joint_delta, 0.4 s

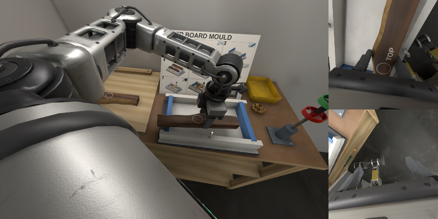R joints -27 126 32 117 -61 76 -138, 371 -281 261, 0 0 -100, 0 -100 0, 110. L joints 86 41 -98 114 -97 82 27, 386 135 100, 0 1 -100, -72 -69 0, 57. Torso joints 422. Base. Head 45 52. Camera 93 54 488, 43 44 -79, 71 -70 0

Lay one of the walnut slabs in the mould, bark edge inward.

R500499500500500500500500 L491407510399510498438490 B500500500
